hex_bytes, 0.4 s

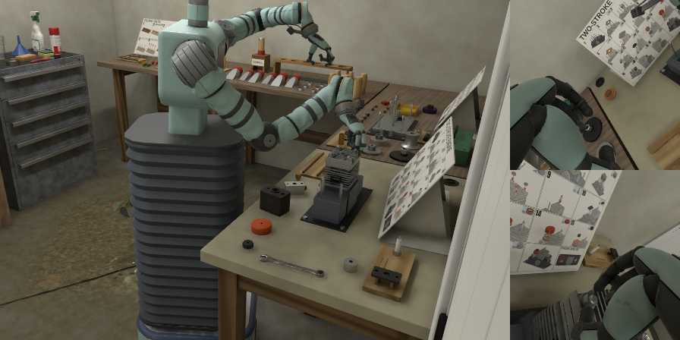R 321 511 1305, 3 100 -8, 28 -9 -96, 12, tips 14 22 90, 14 57 91, 6 36 59. L 245 330 1676, 0 100 -1, -88 0 47, 25, tips 14 -14 91, 13 -65 92, 5 -37 62. Base. Camera 694, 1 41 91, 100 -3 0

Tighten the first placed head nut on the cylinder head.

81380F80A80987728DDA28008008008008008008007F980D800800800800800800AFA800800800800800800800800800800800800
